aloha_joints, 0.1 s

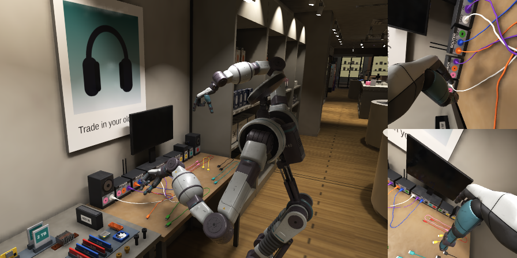R joints 8 142 40 123 -75 56 -113, 584 -141 508, 0 0 -100, 100 0 0, 85, tips 21 -14 152, 22 129 153, 8 55 93. L joints 27 46 -7 126 10 -70 -5, 664 423 106, 36 57 -73, -91 40 -14, 16, tips 21 -32 153, 23 -84 155, 8 -54 93. Torso joints 486. Base. Camera -321 1540 835, 49 -84 -24, -86 -50 1
[0.465, 0.811, -0.119, 2.199, 0.175, -1.225, -0.080, 0.14, 0.021, -0.032, 0.153, 0.023, -0.084, 0.155, 0.008, -0.054, 0.093, 0.133, 2.471, 0.705, 2.144, -1.301, 0.982, -1.977, 0.72, 0.021, -0.014, 0.152, 0.022, 0.129, 0.153, 0.008, 0.055, 0.093, 0.486, 0.000, 0.000, 0.000]

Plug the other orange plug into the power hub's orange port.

[0.460, 0.743, -0.100, 2.225, 0.021, -1.428, 0.033, 0.14, 0.021, -0.032, 0.153, 0.023, -0.084, 0.155, 0.008, -0.055, 0.092, 0.133, 2.472, 0.705, 2.144, -1.302, 0.982, -1.977, 0.72, 0.021, -0.014, 0.152, 0.022, 0.129, 0.153, 0.008, 0.054, 0.093, 0.486, 0.000, 0.000, 0.000]
